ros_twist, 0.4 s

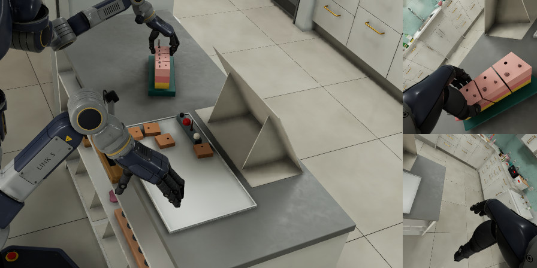R 468 -362 361, 0 0 -100, 100 0 0, 96, tips 15 -12 123, 21 106 124, 4 106 125, -13 107 122, -28 104 102. L 451 635 108, 0 0 -100, -100 -3 0, 52, tips 16 -13 124, 21 -81 126, 4 -80 125, -13 -80 122, -27 -77 109. Base. Camera 505 -1142 1151, 6 78 -63, 100 0 9

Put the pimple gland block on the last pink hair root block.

right_twist: {linear: {x: 0.000, y: 0.000, z: 0.000}, angular: {x: 0.00, y: 0.00, z: 0.00}}
right_gripper: {position: 0.096}
right_thumb: {thumb_x: 0.000, thumb_y: 0.000, thumb_z: 0.000}
right_index: {index_x: 0.000, index_y: 0.000, index_z: 0.000}
right_middle: {middle_x: 0.000, middle_y: 0.000, middle_z: 0.000}
right_ring: {ring_x: 0.000, ring_y: 0.000, ring_z: 0.000}
right_little: {little_x: 0.000, little_y: 0.000, little_z: 0.000}
left_twist: {linear: {x: 0.000, y: -0.003, z: 0.021}, angular: {x: 0.00, y: 0.00, z: 0.00}}
left_gripper: {position: 0.066}
left_thumb: {thumb_x: 0.000, thumb_y: 0.013, thumb_z: 0.000}
left_index: {index_x: 0.000, index_y: -0.011, index_z: 0.001}
left_middle: {middle_x: 0.000, middle_y: -0.012, middle_z: 0.000}
left_ring: {ring_x: 0.000, ring_y: -0.013, ring_z: 0.000}
left_little: {little_x: 0.001, little_y: -0.019, little_z: 0.000}
cmd_vel: {linear: {x: 0.000, y: 0.000}, angular: {z: 0.000}}
